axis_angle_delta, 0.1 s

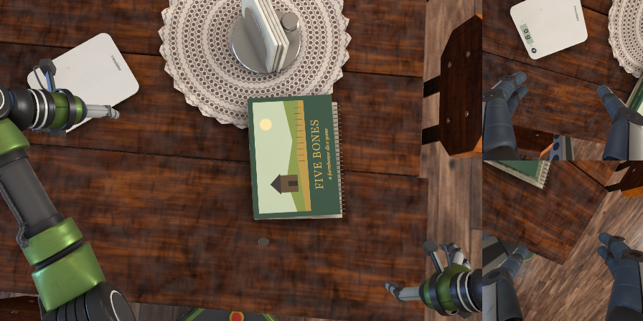R 561 93 199, 10 10 -99, 98 -19 8, 109, tips 0 -64 146, 12 62 147, -12 62 147. L 259 716 220, 6 10 -99, 83 -55 0, 110, tips 0 64 146, 12 -63 147, -12 -63 147. Camera 362 384 1056, 9 9 -99, 76 -65 1

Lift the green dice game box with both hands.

right position: 1.3 3.3 -0.2; rotation: 0.78 -0.16 -0.60 9.2; gripper: 9.1; thumb: 0.0 1.1 0.0; index: 0.0 -1.1 0.0; middle: 0.0 -1.1 0.0
left position: 3.2 -3.0 -0.5; rotation: -0.84 -0.23 0.48 6.2; gripper: 9.1; thumb: 0.0 -1.1 0.0; index: 0.0 1.1 0.0; middle: 0.0 1.1 0.0
